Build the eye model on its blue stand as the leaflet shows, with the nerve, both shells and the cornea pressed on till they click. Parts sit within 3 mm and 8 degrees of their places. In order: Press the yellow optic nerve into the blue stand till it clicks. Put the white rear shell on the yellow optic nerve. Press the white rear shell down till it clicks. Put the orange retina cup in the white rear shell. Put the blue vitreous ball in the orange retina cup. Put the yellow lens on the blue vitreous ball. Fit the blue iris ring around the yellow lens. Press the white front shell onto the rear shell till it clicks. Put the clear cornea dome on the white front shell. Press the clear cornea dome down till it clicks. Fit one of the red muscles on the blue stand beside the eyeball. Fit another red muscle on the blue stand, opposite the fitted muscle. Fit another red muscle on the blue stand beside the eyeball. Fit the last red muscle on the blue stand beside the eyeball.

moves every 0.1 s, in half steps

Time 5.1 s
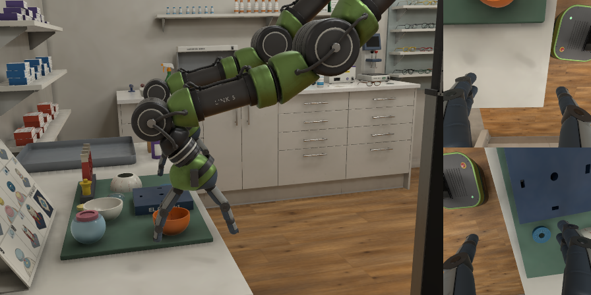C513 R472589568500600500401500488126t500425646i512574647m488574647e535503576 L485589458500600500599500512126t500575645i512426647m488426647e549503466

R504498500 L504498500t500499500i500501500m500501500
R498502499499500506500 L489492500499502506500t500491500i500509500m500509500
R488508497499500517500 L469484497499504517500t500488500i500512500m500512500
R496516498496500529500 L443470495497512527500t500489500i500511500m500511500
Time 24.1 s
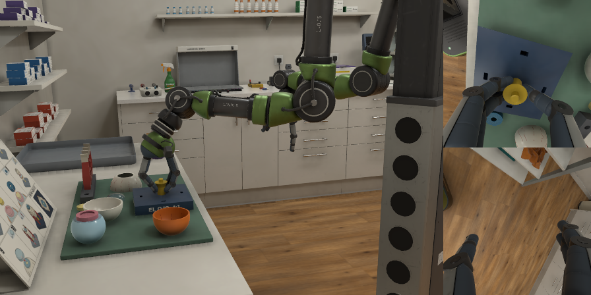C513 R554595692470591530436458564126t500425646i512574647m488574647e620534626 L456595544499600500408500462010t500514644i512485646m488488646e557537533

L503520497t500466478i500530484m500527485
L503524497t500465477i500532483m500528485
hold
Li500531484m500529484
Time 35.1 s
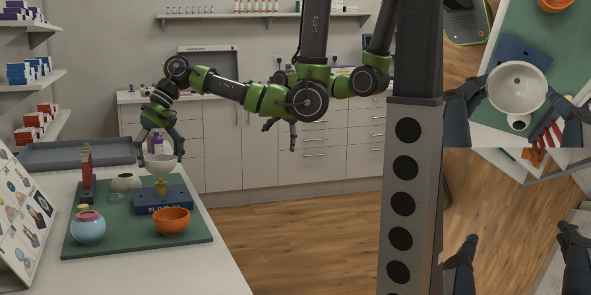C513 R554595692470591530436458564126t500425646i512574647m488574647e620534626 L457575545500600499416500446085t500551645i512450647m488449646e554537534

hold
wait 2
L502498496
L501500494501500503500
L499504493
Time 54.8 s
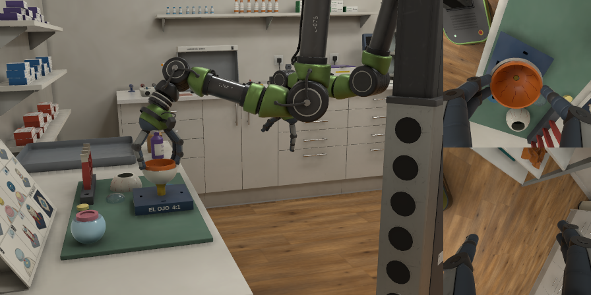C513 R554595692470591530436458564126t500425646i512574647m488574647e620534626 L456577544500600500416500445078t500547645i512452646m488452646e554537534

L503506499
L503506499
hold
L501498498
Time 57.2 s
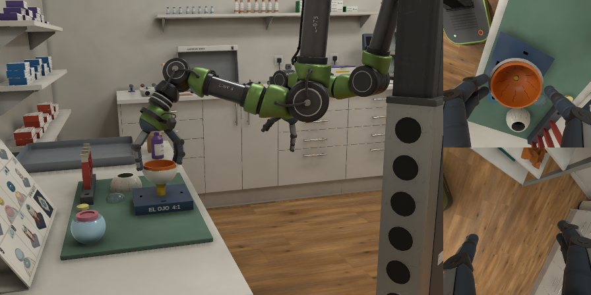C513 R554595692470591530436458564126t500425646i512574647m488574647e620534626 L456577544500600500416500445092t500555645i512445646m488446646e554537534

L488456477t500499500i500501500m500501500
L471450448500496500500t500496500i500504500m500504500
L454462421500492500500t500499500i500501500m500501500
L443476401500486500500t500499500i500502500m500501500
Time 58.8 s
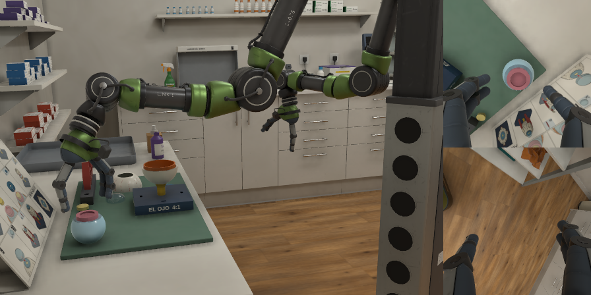C513 R554595692470591530436458564126t500425646i512574647m488574647e621534626 L423583488500600500439501421088t500553645i512448646m488448646e518528523

hold
hold
hold
hold
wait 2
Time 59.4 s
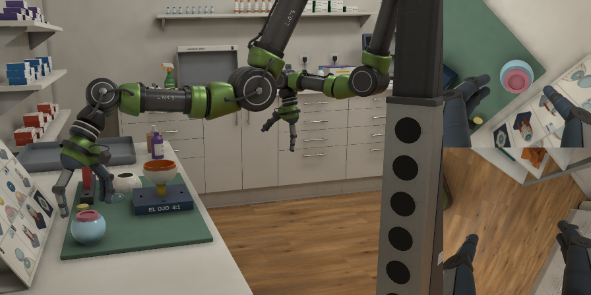C513 R554595692470591530436458564126t500425646i512574647m488574647e620534626 L423585488500600500439500421088t500553645i512448646m488447646e517527523

hold
L504496502
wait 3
L503512499
L501526498
L503536497
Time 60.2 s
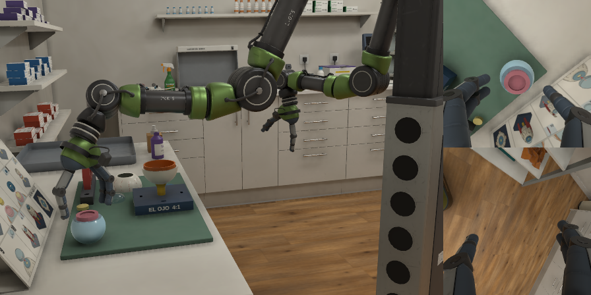C513 R554595692470591530436458564126t500425646i512574647m488574647e620534626 L423586488500600500439500421088t500553645i512448646m488447646e517527523

L503538499
L503534499500498500500
L503528499
L503520499
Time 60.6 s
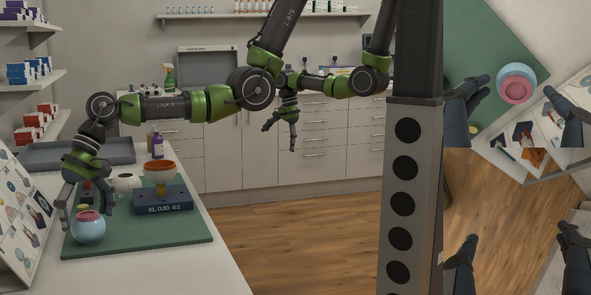C513 R554595692470591530436458564126t500425646i512574647m488574647e620534626 L423593487500600500440500420088t500553645i512448646m488448646e517527523

L504512500
hold
L502500501
hold
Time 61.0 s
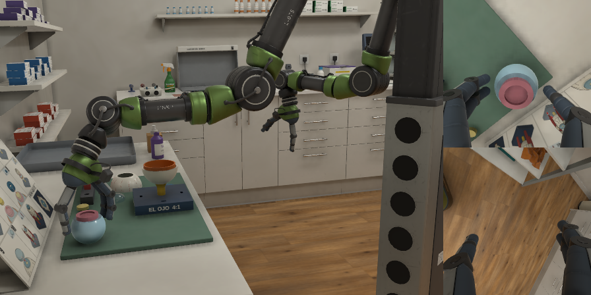C513 R554595692470591530436458564126t500425646i512574647m488574647e620534626 L423594487500600500440500420088t500553645i512448646m488447646e517527523

L502498501t500495500i500506500m500506500
hold
Lt500495500i500506500m500506500
Lt500495500i500506500m500506500
Lt500495500i500506500m500506500
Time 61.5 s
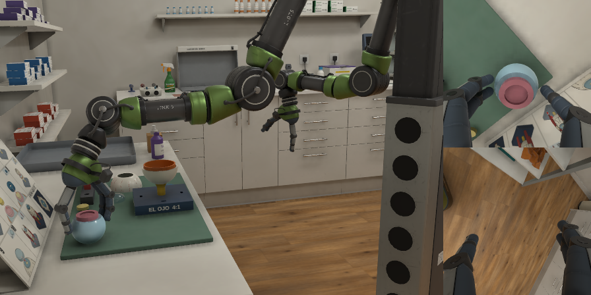C513 R554595692470591530436458564126t500425646i512574647m488574647e620534626 L423595487500600500440500420077t500548645i512454646m488453646e516527523

Lt500495500i500505500m500505500
Lt500495500i500505500m500505500
Lt500495500i500500501m500505500
Lt500500501m500501500
Lt500494500i500505500m500504500
Lt500487498i500511498m500509499
Lt500482497i500515498m500514499
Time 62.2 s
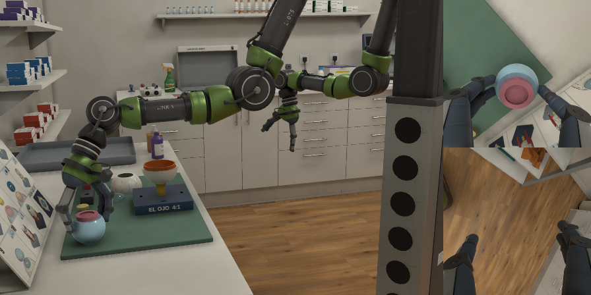C513 R554595692470591530436458564126t500425646i512574647m488574647e620534626 L423595487500600500440500420065t500541645i512459647m488459646e516527523

hold
Lt500482497i500515498m500515498
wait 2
L509470509500502500500
L515444520
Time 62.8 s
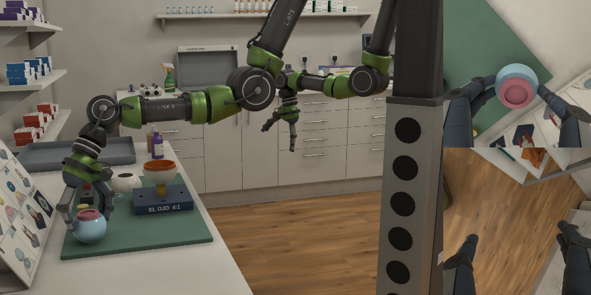C513 R554595692470591530436458564126t500425646i512574647m488574647e620534626 L423593488500600500440500420064t500541645i512459647m488460646e517527523

L528420545500506500500
L544412570500508500500
L555412588500514500500
L561418595500518500500
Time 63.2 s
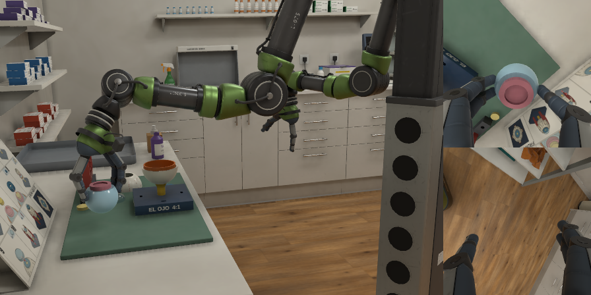C513 R554595692470591530436458564126t500425646i512574647m488574647e621534626 L430579500500600500435500424064t500541645i512459647m488460646e525531527

L563424600500522500500
L564428603500524500500
L564432603501524498500
L565436605501524498500
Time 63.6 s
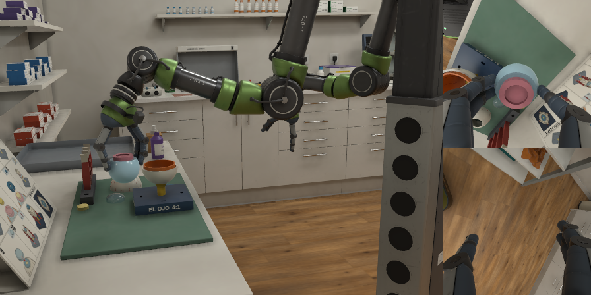C513 R554595692470591530436458564126t500425646i512574647m488574647e620534626 L440567517500600499426499433064t500541645i512459647m488460646e536534532

L567440606501524498500
L568446609500522500500
L568460609502518501500
L565478605503514499500
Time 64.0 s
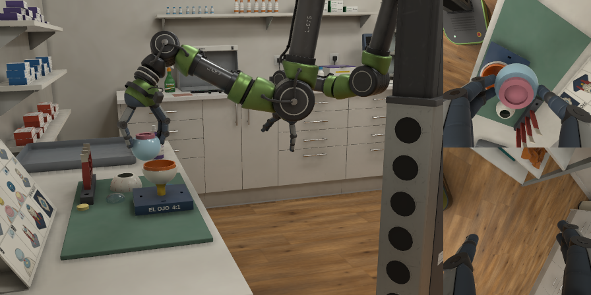C513 R554595692470591530436458564126t500425646i512574647m488574647e620534626 L451559535499600499418499443064t500541645i512459647m488460646e544536534

L553506583503510499500
L537530556501506498500
L520532529
hold
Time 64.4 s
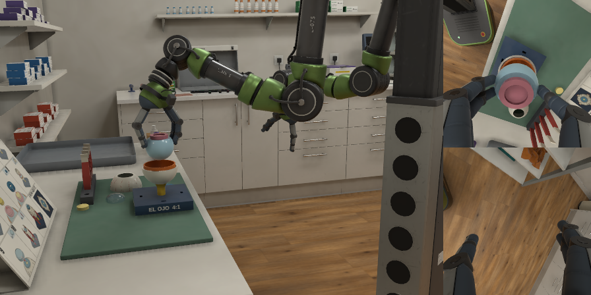C513 R554595692470591530436458564126t500425646i512574647m488574647e620534626 L457563545500600499416500446064t500541645i512459647m488460646e550536535

hold
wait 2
L501498498
L499498497502500501500
L497500497
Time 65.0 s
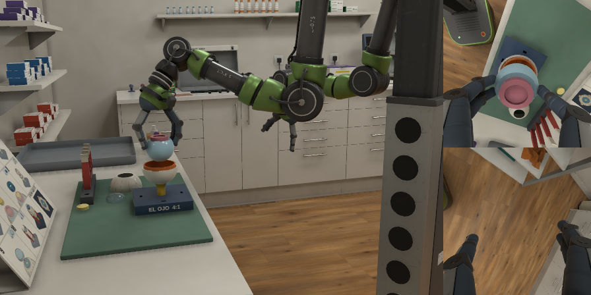C513 R554595692470591530436458564126t500425646i512574647m488574647e620534626 L457563545500600500416500446064t500541645i512459647m488460646e551536535

L497504497
L499508497
L501510498
L503510499
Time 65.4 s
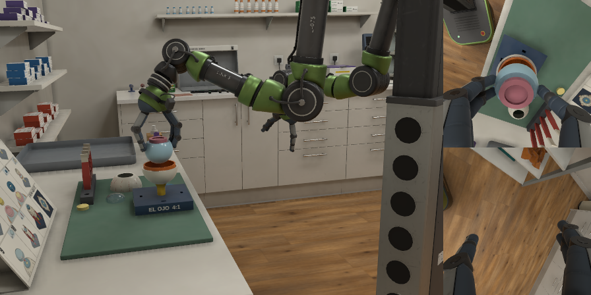C513 R554595692470591530436458564126t500425646i512574647m488574647e620534626 L456565544500600500416500446064t500541645i512459647m488460646e551536535

L503510499
L503510499
L503510499
L503510499
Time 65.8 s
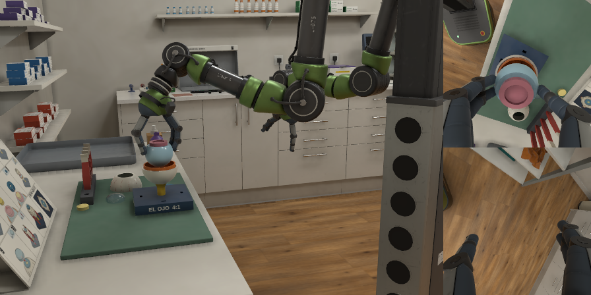C513 R554595692470591530436458564126t500425646i512574647m488574647e620534626 L456567544500600500416500446064t500541645i512459647m488460646e551536534

L503512499
L503512499
L503512499
L503510499
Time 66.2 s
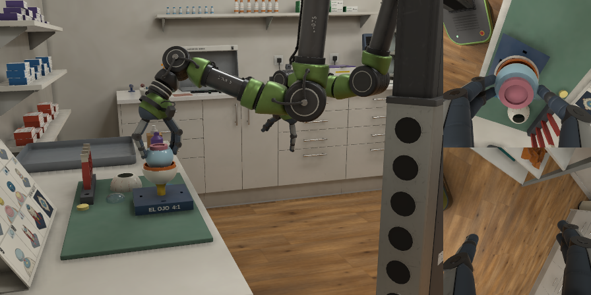C513 R554595692470591530436458564126t500425646i512574647m488574647e620534626 L456569544500600500416500446064t500541645i512459647m488460646e552536534

L503510499
L503510499
L503512499
L503512499
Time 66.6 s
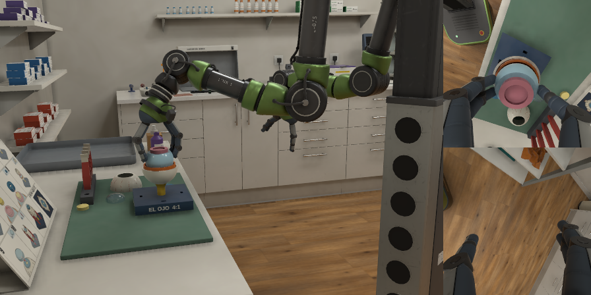C513 R554595692470591530436458564126t500425646i512574647m488574647e620534626 L456572544500600500416500446064t500541645i512459647m488460646e553537534

L503512499
L503510499
L503510499
L503510499
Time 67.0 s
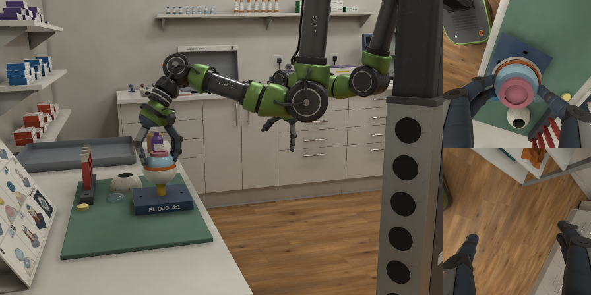C513 R554595692470591530436458564126t500425646i512574647m488574647e620534626 L456574544500600500416500446064t500541645i512459647m488460646e553537534

hold
L503496499
hold
hold
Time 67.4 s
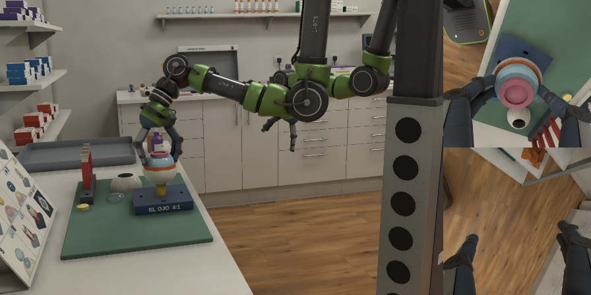C513 R554595692470591530436458564126t500425646i512574647m488574647e620534626 L456575544500600500416500446064t500541645i512459646m488460646e553537534

hold
hold
L503498499
Lt500488498i500510499m500510499
Lt500496500i500503500m500503500
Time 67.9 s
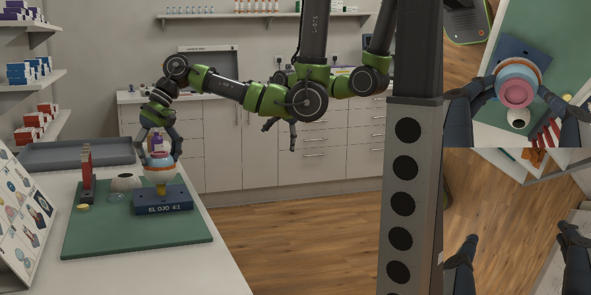C513 R554595692470591530436458564126t500425646i512574647m488574647e620534626 L456575544500600500416500446064t500541645i512459646m488460646e553537534

Lt500501500i500499500m500499500
Lt500502500i500498500m500498500
Lt500503500i500497500m500497500
Lt500507500i500494500m500494500
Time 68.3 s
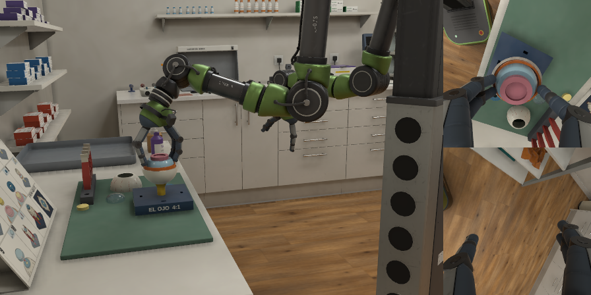C513 R554595692470591530436458564126t500425646i512574647m488574647e620534626 L456574544500600500416500446067t500542645i512458647m488458646e553537534

Li500495500
Lt500504500
hold
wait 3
L501472498
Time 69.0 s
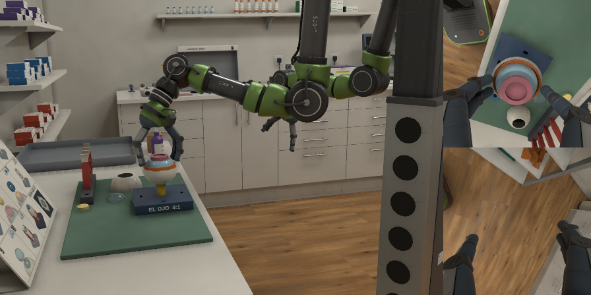C513 R554595692470591530436458564126t500425646i512574647m488574647e620534626 L456574544500600500416500446078t500549645i512453647m488453646e553537534

L496446498
L471428496500502500500
L444434493500504500500t500495500i500504500m500504500
L411462489500506500500t500488500i500512500m500512500
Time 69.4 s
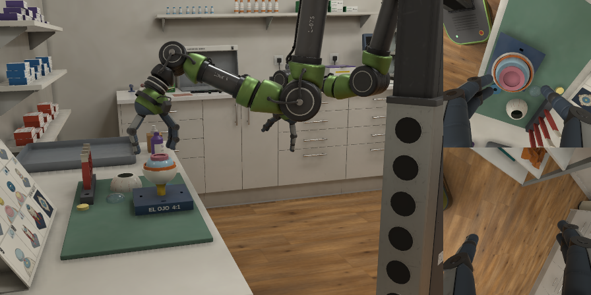C513 R554595692470591530436458564126t500425646i512574647m488574647e620534626 L452565544500600500416500446077t500548645i512453647m488453646e547536535

L392494487500508500500t500488500i500512500m500512500
L384522486500510500500t500488500i500512500m500512500
L385538484500512500500t500498500i500501500m500501500
L388550486500512500500t500493499i500505499m500505499
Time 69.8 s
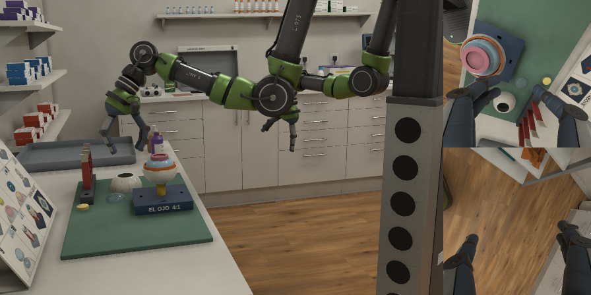C513 R554595692470591530436458564126t500425646i512574647m488574647e620534626 L436566542501600500413501450053t500535645i512465647m488466647e531533537

L393556485501512503500t500499500i500501500m500501500
L398564488501512503500t500493499i500506499m500506499
L403572488501512503500t500498500i500503500m500502500
L413580490499510502500t500496500m500503500
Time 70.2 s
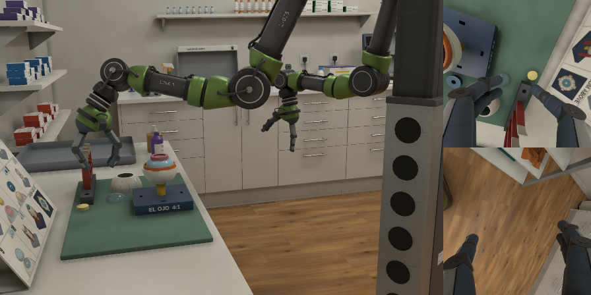C513 R554595692470591530436458564126t500425646i512574647m488574647e621534626 L415577539501600501410501457044t500530645i512469646m488469646e516527537

L427584492499508502500t500490498i500507499m500507499
L450582493499506502500t500498500i500501500m500501500
L473572497501504503500t500503501i500500501m500500501
L489548500i500498501
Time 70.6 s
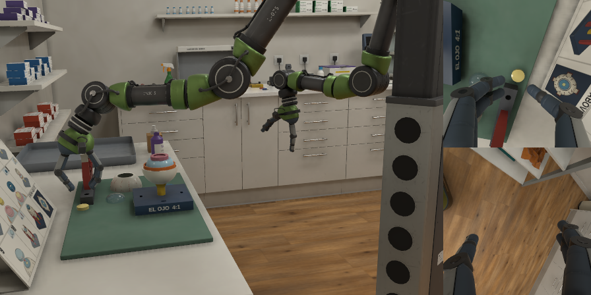C513 R554595692470591530436458564126t500425646i512574647m488574647e621534626 L405590538501600500408501461036t500525644i512472646m488473646e505521537

hold
L502504501
hold
hold
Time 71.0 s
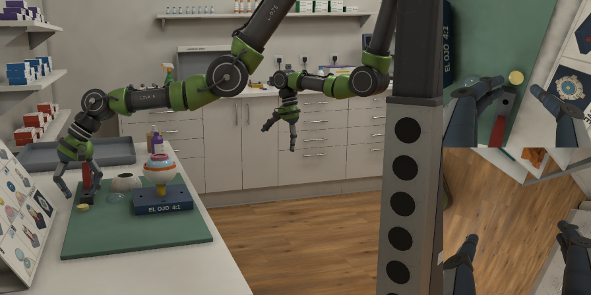C513 R554595692470591530436458564126t500425646i512574647m488574647e621534625 L404594538500600501408501461042t500530646i512471647m488471647e504520537

L503510499
L503522497
L505530498
L505532498
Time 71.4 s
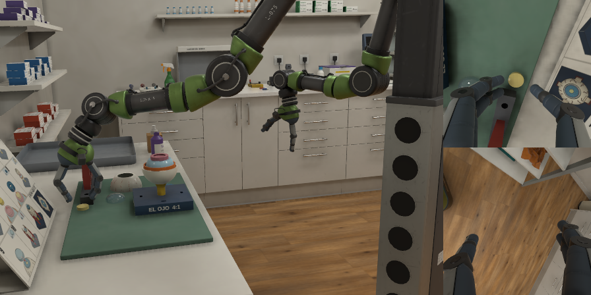C513 R554595692470591530436458564126t500425646i512574647m488574647e621534626 L404597538500600500408501461042t500530646i512471647m488471647e504520537

L505530498
L503524499
L503516499
L502508501
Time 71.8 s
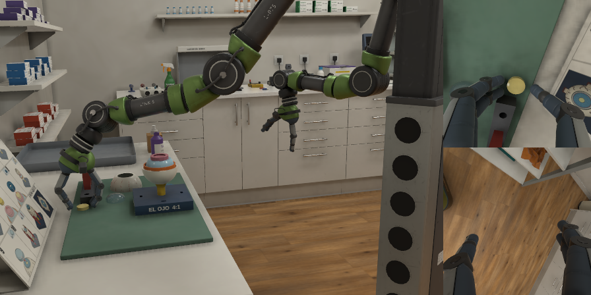C513 R554595692470591530436458564126t500425646i512574647m488574647e621534626 L404602538501600501408501461042t500530646i512471647m488471647e502519537

hold
hold
hold
Lt500495500i500505500m500505500
L503498499
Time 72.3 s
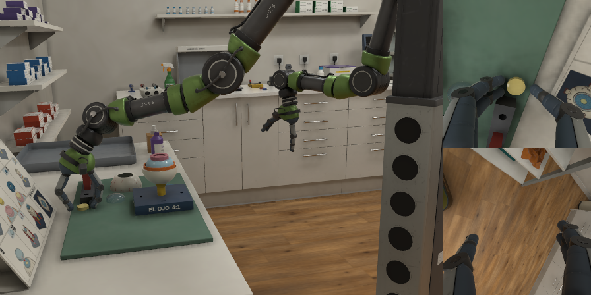C513 R554595692470591530436458564126t500425646i512574647m488574647e621534626 L404603538500600501408501461039t500528646i512473647m488473647e502519538

Lt500495500i500505500m500505500
Lt500499500i500505500m500506500
Li500505500m500505500
Li500505500m500505500
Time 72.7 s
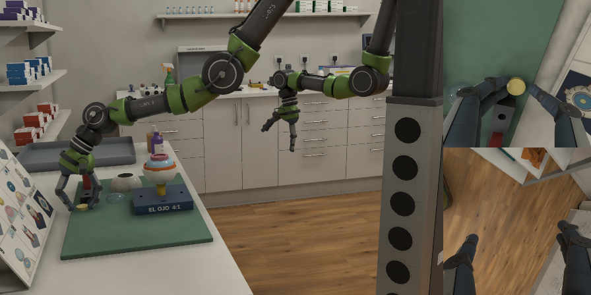C513 R554595692470591530436458564126t500425646i512574647m488574647e621534626 L404603538500600500408500461031t500527646i512478647m488479647e502519538

Li500505500m500506500
L504498500i500505500m500505500
Li500505500m500506500
Li500505500m500506500
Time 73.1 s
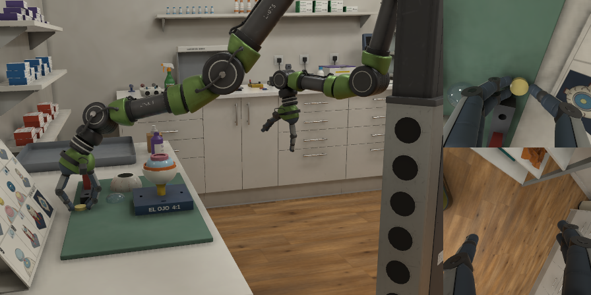C513 R554595692470591530436458564126t500425646i512574647m488574647e621534626 L404603538500600500408500461026t500528646i512484647m488484647e502519538

Li500505500m500506500
Li500501500m500506500
Lm500507499
Lt500495499i500503499m500504498
